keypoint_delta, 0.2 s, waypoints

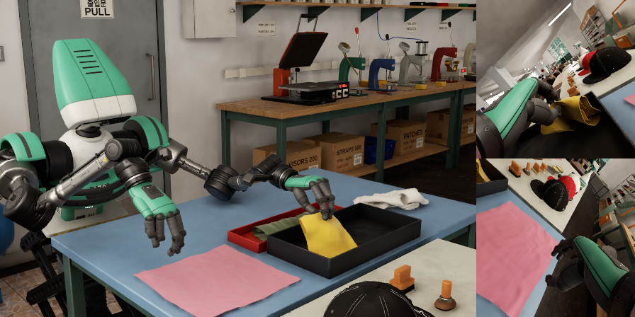R -160 448 1086, 1 100 1, 73 0 -68, 42, tips 15 18 124, 24 76 125, 6 75 125, -10 40 66, -22 39 60. L 201 450 1258, 42 76 -49, -52 64 56, 0, tips 16 -42 122, 23 -57 124, 6 -56 123, -10 -43 56, -22 -42 51. Base. Camera 555, 0 23 97, 100 1 0

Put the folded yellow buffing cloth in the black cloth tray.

R505501503495499501501499495t500500500i500500500m500500500r500500500l500500500 L509500500504497496503496497t501492497i499504499m500504498r500500500l501501501 B500500501
